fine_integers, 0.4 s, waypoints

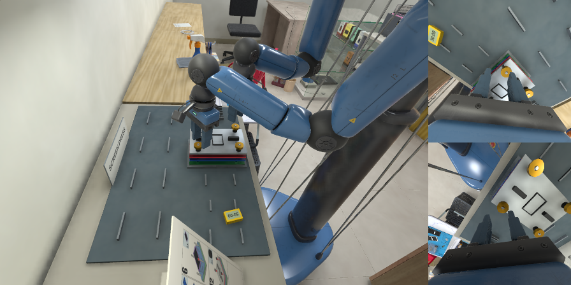R 326 -84 138, 1 0 -100, 67 74 1, 37. L 451 49 139, 0 -1 -100, 59 -81 1, 37. Base. Camera 470 555 593, -9 -73 -68, -100 6 6
32636,-8381,13780,11236,29273,69,3734,45092,4885,13890,29825,9680,7,3745,0,0,0

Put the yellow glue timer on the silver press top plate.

33320,-13830,13580,1231,31379,-31,3734,41564,13104,11890,26733,16502,-6,5945,17,18,2
